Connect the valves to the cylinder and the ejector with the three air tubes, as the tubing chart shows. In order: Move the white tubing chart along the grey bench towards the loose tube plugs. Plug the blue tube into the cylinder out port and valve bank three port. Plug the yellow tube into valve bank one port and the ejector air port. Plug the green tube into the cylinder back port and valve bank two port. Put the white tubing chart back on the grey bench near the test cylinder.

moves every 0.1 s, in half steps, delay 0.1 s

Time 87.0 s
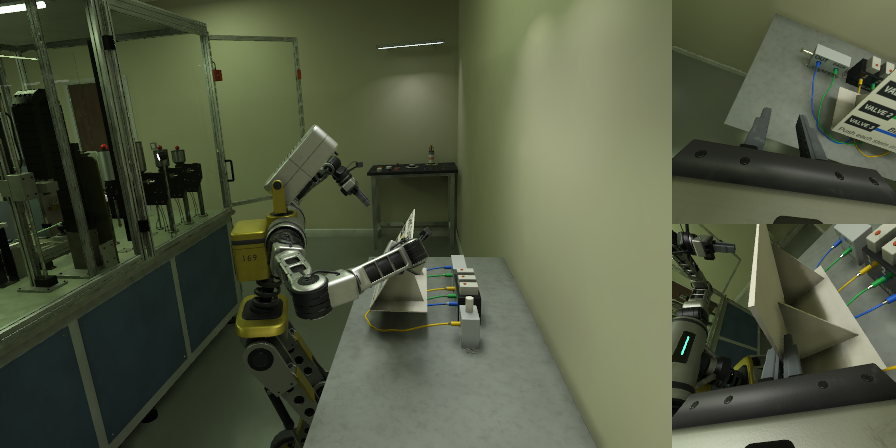C516 R537617556492543590585551483003e479602471 L526602686564577496495500400036e443597727

R500500522
R502502550
R503502579504498500500
R504500595
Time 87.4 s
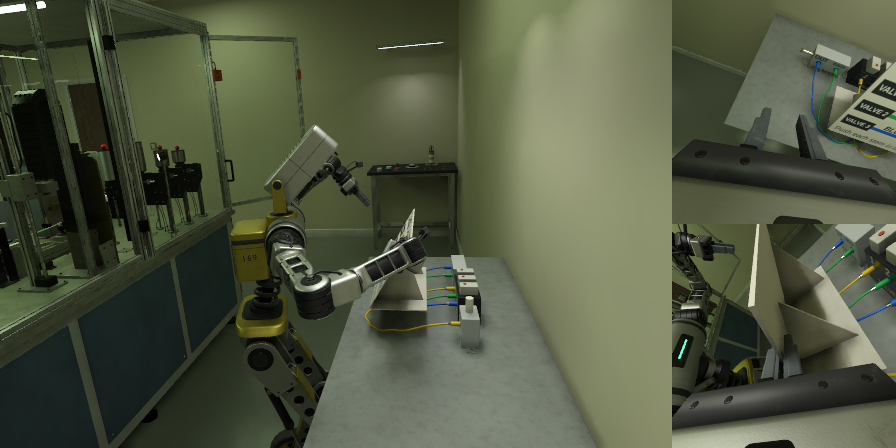C516 R537618563492543590585551483003e485603473 L526602686564577496495500400036e443597727

R503498605
R505498607504498500500
R505500607
R505500607504498498500e575500559
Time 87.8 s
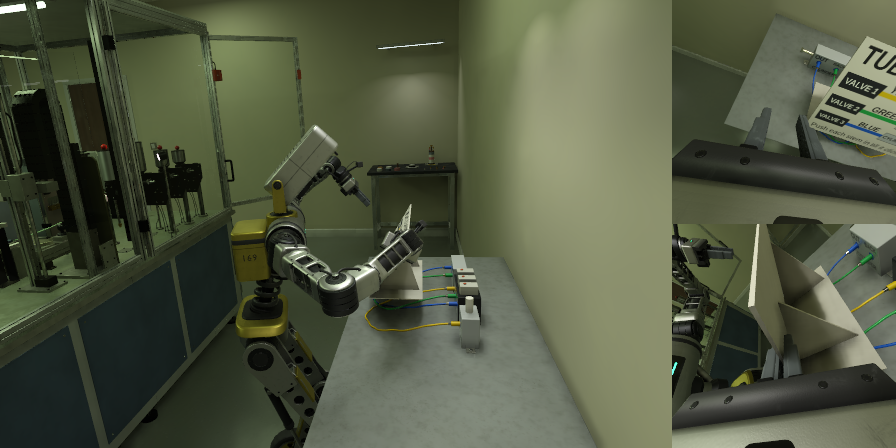C516 R538618585491543590585551484003e500605482 L526602686564577496495500400036e443597727

R504500609504498498500e571492560
R504498609e572490573
R505500607504498500500e567492578
R505500607e561492582
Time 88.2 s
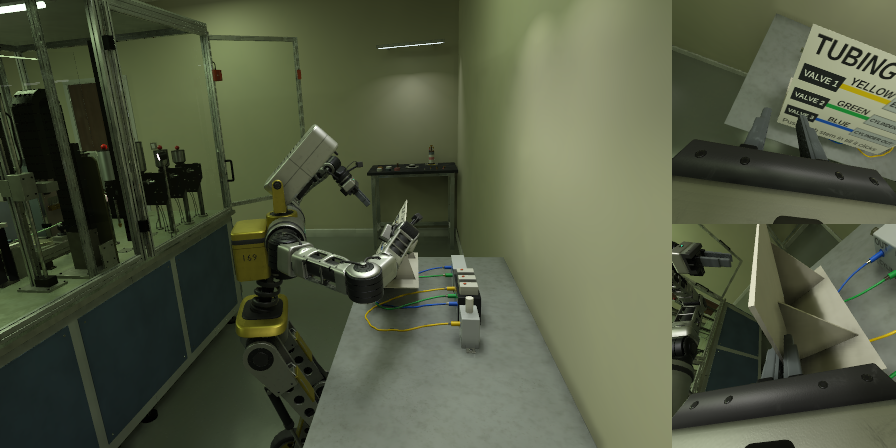C516 R539619608490543590585551485003e515603496 L526602686564577496495500400036e444597727

R505498607e555496587
R505498607504498498500e550492593
R505500607e544492598
R506502609e535498599
